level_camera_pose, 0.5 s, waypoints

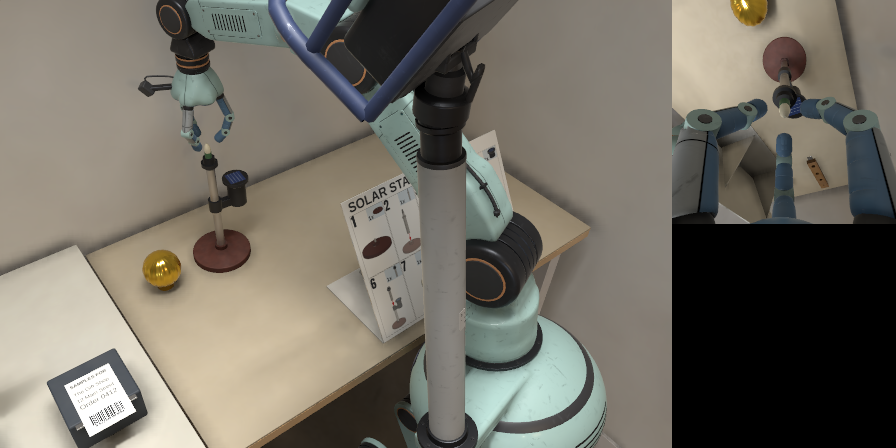R -247 702 1035, 0 100 0, 31 0 95, 38, tips 0 -27 147, 23 13 146, -23 14 147. Base. Camera 1020, 1 67 74, 100 -2 0
R438675509500600500531500595038t500500500i500500500m500500500 B500500500

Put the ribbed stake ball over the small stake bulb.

R423673494500600500471500596104t500468500i528516500m472516500
